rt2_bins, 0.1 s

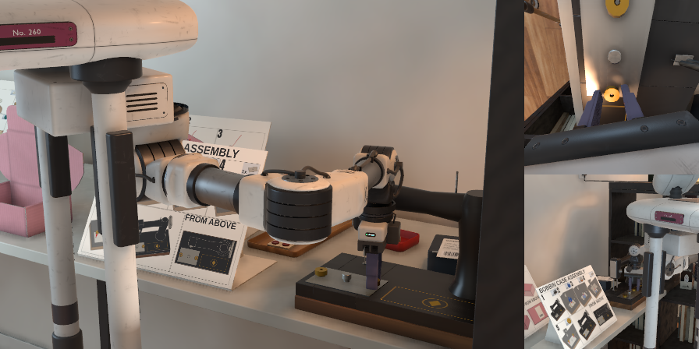R 612 -159 925, 0 0 -100, 74 67 0, 32. Base. Camera -306 -1258 1505, 50 82 -26, 85 -52 0

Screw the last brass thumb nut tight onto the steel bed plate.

0 128 128 128 128 128 128 254 128 128 128
